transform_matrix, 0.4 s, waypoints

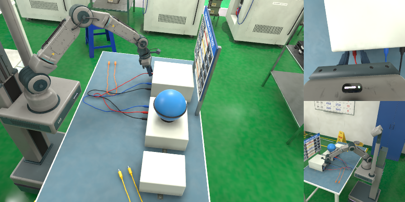R 573 389 55, 32 3 -95, 10 -99 0, 32. Base. Camera 715 -713 904, -7 71 -71, 98 18 7
matrix: 0.943 0.100 0.318 0.573 0.095 -0.995 0.032 0.389 0.319 0.000 -0.948 0.055; gripper: 0.032
base: 0.000 0.000 0.000

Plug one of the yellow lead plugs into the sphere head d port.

matrix: 0.940 0.126 0.318 0.564 0.119 -0.992 0.041 0.378 0.321 -0.001 -0.947 0.078
